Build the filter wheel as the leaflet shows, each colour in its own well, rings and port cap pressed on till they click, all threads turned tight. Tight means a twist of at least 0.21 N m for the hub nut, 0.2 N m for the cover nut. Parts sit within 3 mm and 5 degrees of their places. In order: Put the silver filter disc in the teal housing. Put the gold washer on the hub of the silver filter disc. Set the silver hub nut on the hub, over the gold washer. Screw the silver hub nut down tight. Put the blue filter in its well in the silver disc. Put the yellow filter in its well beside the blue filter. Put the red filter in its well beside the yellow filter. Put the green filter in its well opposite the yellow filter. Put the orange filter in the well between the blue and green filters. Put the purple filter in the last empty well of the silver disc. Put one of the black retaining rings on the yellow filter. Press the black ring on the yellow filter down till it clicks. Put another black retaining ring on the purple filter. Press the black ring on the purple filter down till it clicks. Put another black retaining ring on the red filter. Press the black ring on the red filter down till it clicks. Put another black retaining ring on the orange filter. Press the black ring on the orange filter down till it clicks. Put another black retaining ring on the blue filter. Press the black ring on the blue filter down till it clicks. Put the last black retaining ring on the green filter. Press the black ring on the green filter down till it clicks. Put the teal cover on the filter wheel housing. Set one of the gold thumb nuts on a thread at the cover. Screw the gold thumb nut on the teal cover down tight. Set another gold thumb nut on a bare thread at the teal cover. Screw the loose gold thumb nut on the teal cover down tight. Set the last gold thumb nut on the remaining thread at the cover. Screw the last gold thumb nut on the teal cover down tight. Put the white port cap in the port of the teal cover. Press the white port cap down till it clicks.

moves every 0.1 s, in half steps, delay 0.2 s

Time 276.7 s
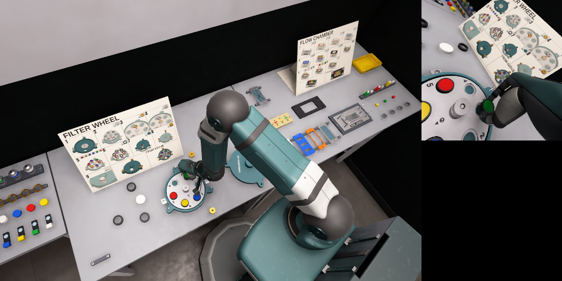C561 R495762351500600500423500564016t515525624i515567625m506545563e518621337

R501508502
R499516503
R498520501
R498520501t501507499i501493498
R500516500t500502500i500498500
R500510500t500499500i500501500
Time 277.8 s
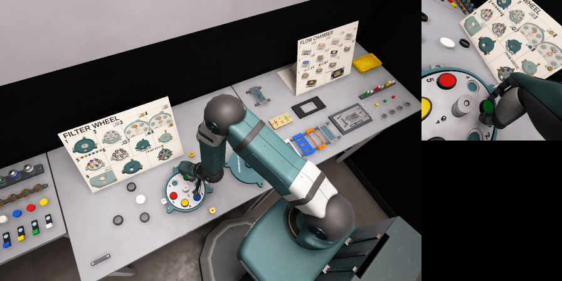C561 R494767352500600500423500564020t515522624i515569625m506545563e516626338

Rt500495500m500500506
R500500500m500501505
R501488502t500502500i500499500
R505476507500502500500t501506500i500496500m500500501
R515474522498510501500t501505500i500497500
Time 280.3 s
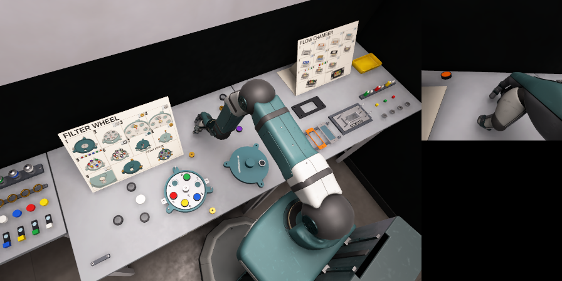C561 R500767422448585506514501599028t515517624i515576625m506543575e541641362

R447510564503498501500
R444508550503494501500
R443506536502494499500
R444506522502494499500
R449506512500494500500
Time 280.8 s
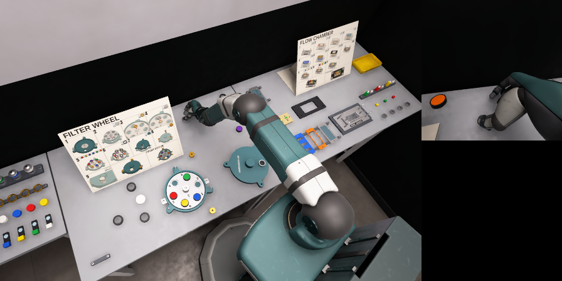C561 R485769438446584506512500599028t515517624i515576625m506543575e538656360

R457504505500494500500
R465502498502494499500
R473502495
R479500495501498502500
R490500495500498500500
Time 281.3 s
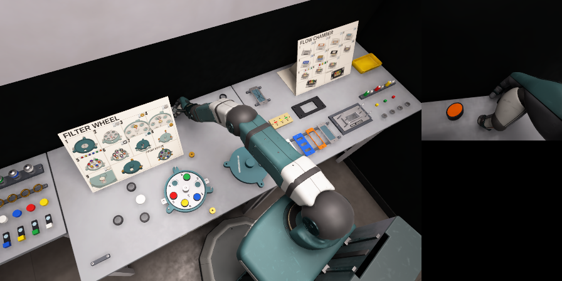C561 R474770439446584504507500600028t515517624i515576625m506543575e535663358

R495500498
hold
R500500500
hold
hold
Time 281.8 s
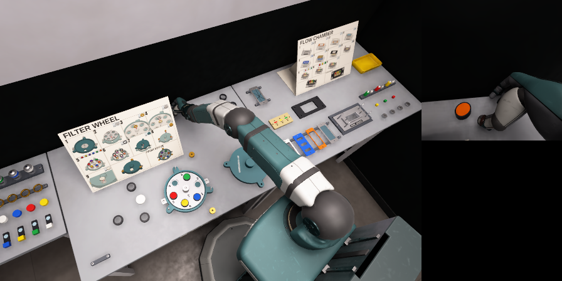C561 R472770439446584503506500600028t515517624i515576625m506543575e535664357

R494500496
R487500492500498500500
R480502490500496500500
R474502488500496500500
R474502486500496500500
R474500486500496500500
R474502486500496500500
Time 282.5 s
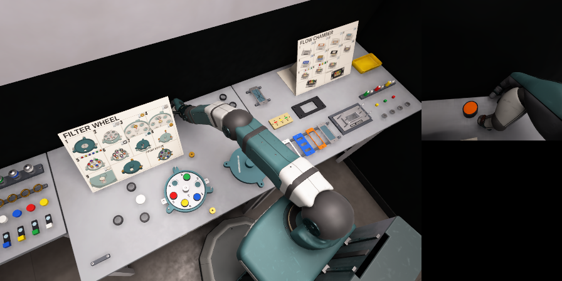C561 R467771436445584501503500600028t515517624i515576625m506543575e532666355

R476502487500496500500t500505500i500496500
R482502492
R487502494500498500500
R492502496t500504500i500496500
R497502499t500504500
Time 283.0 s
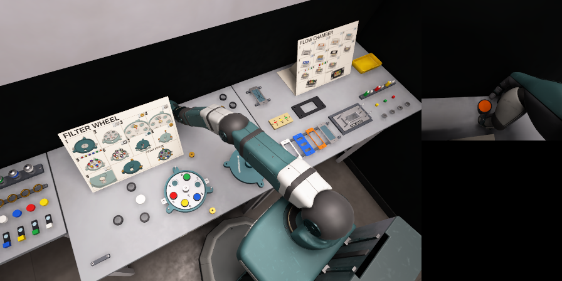C561 R462771433445584500500500600022t515521624i516573625m506543575e531668353

Ri500497500
Rt500504500i500497500
Rt499504500i499497500
Rt499504500i499499500
Rt499502499i500498499m500500499
R503498503t500506499i501494499m500500497
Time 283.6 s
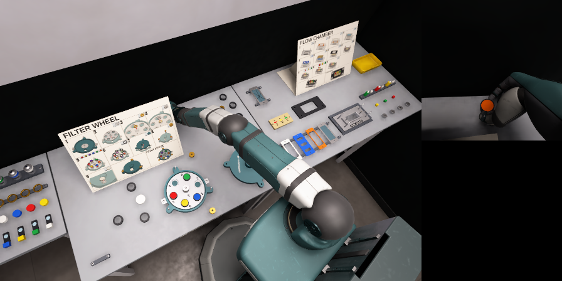C561 R461771433445584499499500600016t516525625i515570625m507543575e530668353

R509494507t500509498i501490498
R515494512501502502500t500506499i501494499m500500497
R521496511501504502500t500503499i500498499m500500497
R525496510500504500500m500500497
R526498512500504500500m500500497
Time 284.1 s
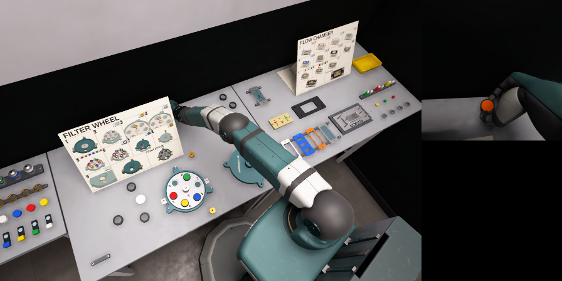C561 R465771435445584501502500600015t515526624i515569625m507543570e531666354

R527500511500504500500i501496500m500500497
R530498513500504500500
R537496514500506500500
R545496513500508500500
R554496514500508500500
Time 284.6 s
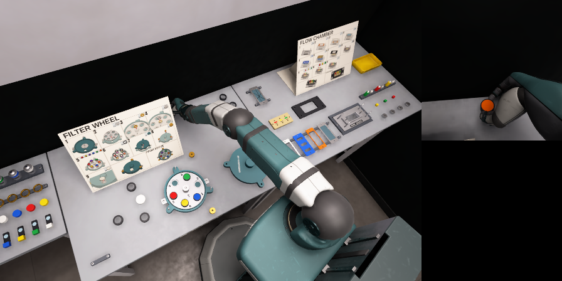C561 R473770438445584504507500600015t515526624i516569625m507543567e534663357

R564494513499510498500
R572490506500510500500
R579490495500510500500
R582488474500510500500t501505499i500495499m500501500
R581484454500508500500t501506499i500494499
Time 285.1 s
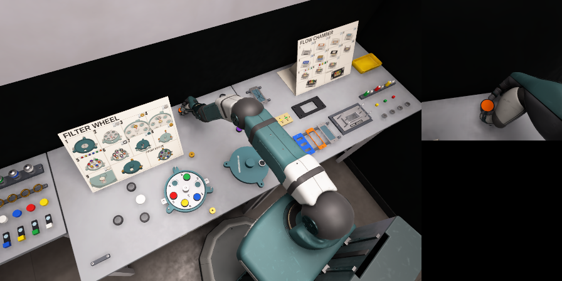C561 R490768440446584508515500599015t515526624i516569625m507543567e541654362

R570482430499506498500t501507499i501493499m500501499
R556484414t501508498i501492498m500501498
R540488405t501509498i501491498m500500497
R527488399498496501500t501510498i501490498m500500497
R517490394498494501500
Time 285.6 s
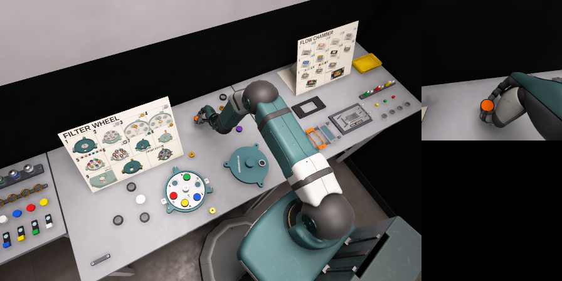C561 R509763418446584511519500598015t516526624i515568625m507545564e544637363

R510492392500492500500
R504492392500490500500
R499492392497490499500
R497494391497488499500
R495496391500486500500
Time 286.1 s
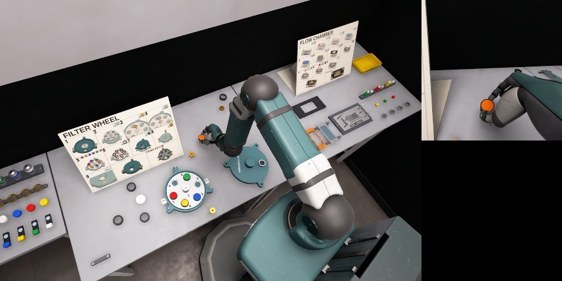C561 R512761392446584507512500599015t516527624i515568625m507545563e540630359

R491498393500484500500
R488498391500482500500
R486500392500482500500
R487502398498480501500
R487504411498482501500
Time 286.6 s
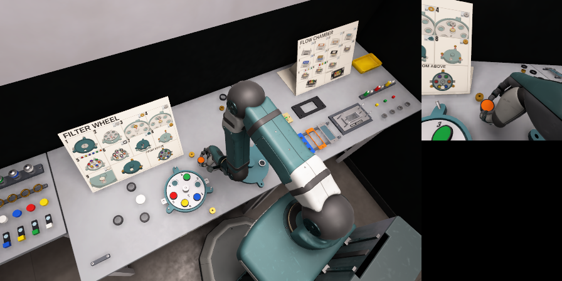C561 R511760363446584499497500600015t516527624i515568625m507545563e529632353

R488506426498484501500
R491510446500488500500t501507499i501492498
R493512464500492500500t500504499i500495498
R495508481500496500500t500503499i500496499m500500502
R495502493500498500500m500500503
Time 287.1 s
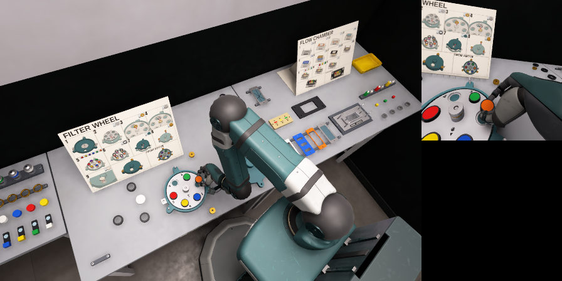C561 R509762345446584491484500599015t516526624i515568625m507545563e520638346

hold
hold
hold
R500508500
R500516500
R500520500
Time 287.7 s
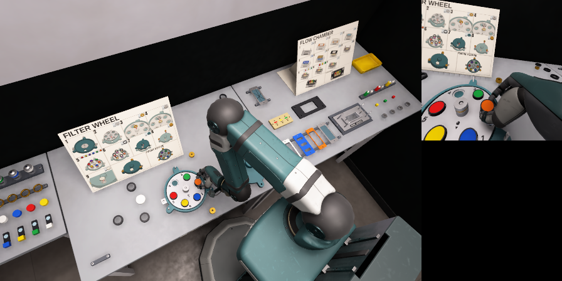C561 R508763344446584491483500599016t516526624i515569625m507545566e519639345

R500520500t500503500i501497500m500500501
R501516502t500501500i500499500
R501512502t500499500i500501500m500500499
Rt500497500i500503500m500500499
R500504500500500500500t500495500i500505500
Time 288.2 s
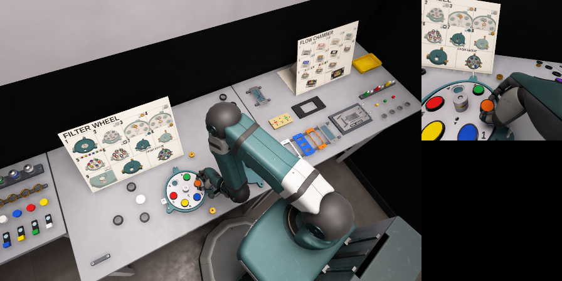C561 R508767344446584491483500599017t516525624i515569625m507545566e519644346

hold
R500504500t499496500i499505500
Rt499497500
Ri499505500
R500500500t498497500
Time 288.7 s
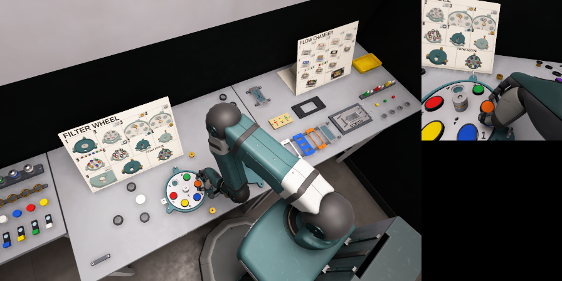C561 R508767344446584491483500599022t517521624i515572625m507545565e519644346

R501488502i499505500
R504472505t498495500i499506500m500500502
R517464524501504496500t500497500i500502500m500499505
R532466546502508489500m500500506
R546474568502510482500i501498500m500500506
R555484582503510478500
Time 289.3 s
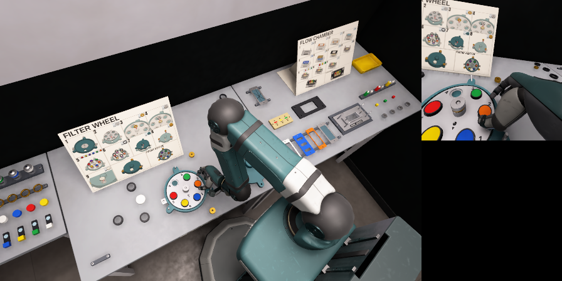C561 R511761349449586493486500599029t515517624i514578625m507544570e524635349

R559490587502506476500m499499503
R561494591501504474500
R561498593503500473500
R561502593503496473500
R562504590502496476500
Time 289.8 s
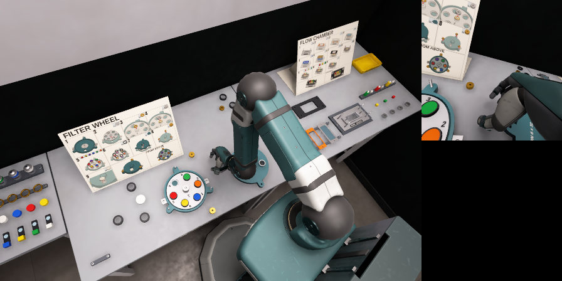C561 R526758370467594497491500600028t515517624i515577625m506543574e543622358

R562504590503496478500
R562506590503494478500
R563508592503494480500
R564510589504496482500
R563512586503498484500
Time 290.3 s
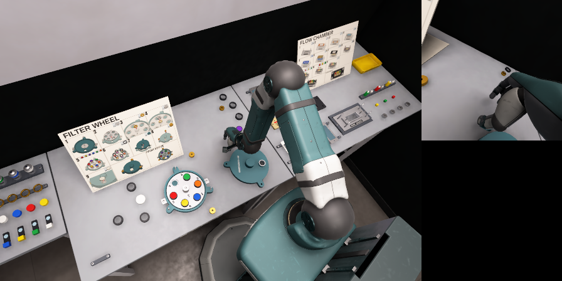C561 R542760395489599498487500599028t515517624i515577625m506543574e559621364

R554512574502500489500
R546512562502502493500
R533512543
R521510529501502497500
R514506514502502499500
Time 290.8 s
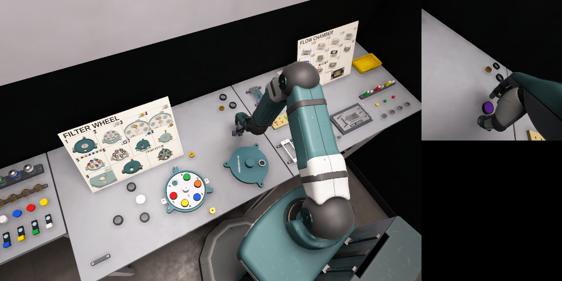C561 R557764415500600499486501599028t515517624i515577625m506543574e568626367

hold
hold
hold
R501508502
R499518503
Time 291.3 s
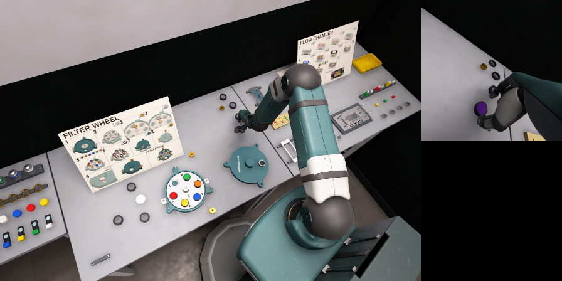C561 R559765418500600500487500599028t515517624i515577625m506543574e569627368

R498524501
R500524500t500505500i500496500
R500520500
R500514500
R500506500t500503500i500497500
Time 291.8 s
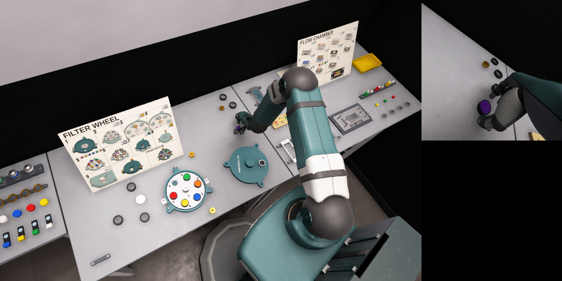C561 R559770418500600500487500599025t515519624i515575625m506543574e569632369

Rt500503500i500497500
Ri500497500
Rt500503500i500497500
Rt500503500i500497500
Rt500503500i500497500
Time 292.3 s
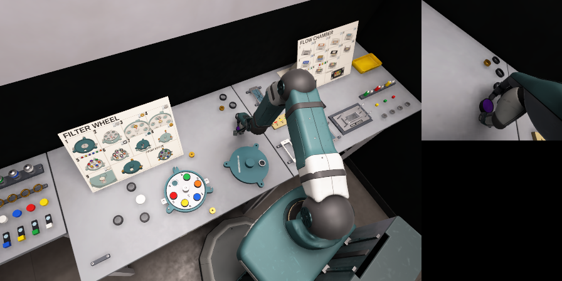C561 R559771418500600500487500599017t515525624i516570625m506543574e569633369

Rt500499500i500501500
Rt500503500i500497500m500501499
Rt500507499i500493499m501500497
Rt501510498i501490498
Rm500500497
Rt500510498i501490498m500500497
Rm500500497
Rm500500497
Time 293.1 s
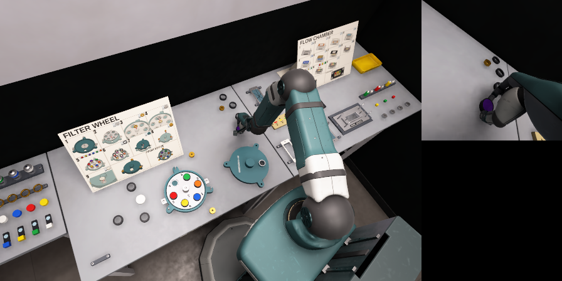C561 R559771418500600500487500599014t515527624i516568625m506543570e569633369

R500498500t501510498m500500497
R499486498
R494474494500498500500m500500497
R478468480500494500500
R461470463500490500500
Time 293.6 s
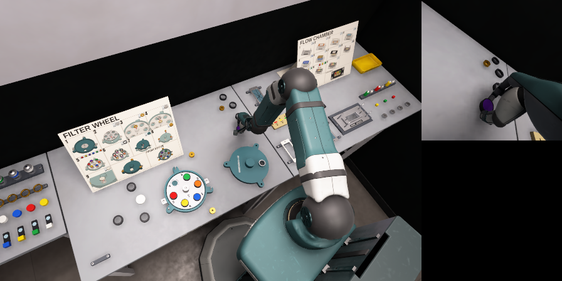C561 R558767417500600500486500599014t515527624i515568625m506543565e569630368

R445474448500486500500m500501498
R434478437498484501500
R429484432498482501500
R424488430500478500500
R421492429500478500500
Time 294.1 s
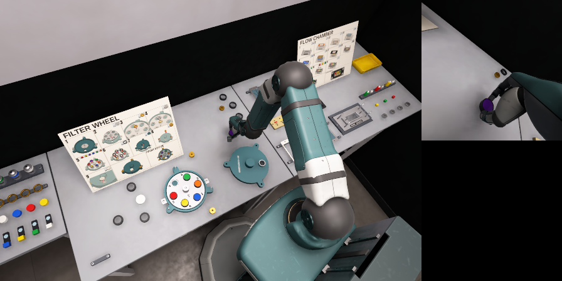C561 R542761401500600500471500596014t515527624i515568625m506544563e558622364

R423494428498478501500
R423494428498476501500
R423496428500476500500
R423496428500474500500
R420498427500474500500
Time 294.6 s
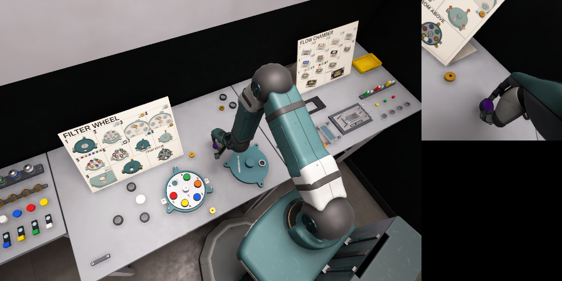C561 R523760384500600500453500588014t515527624i515568625m506544563e542619357

R420500427498474501500
R422500426498474501500
R422500426501474502500
R422502426501474502500
R425504427498474501500
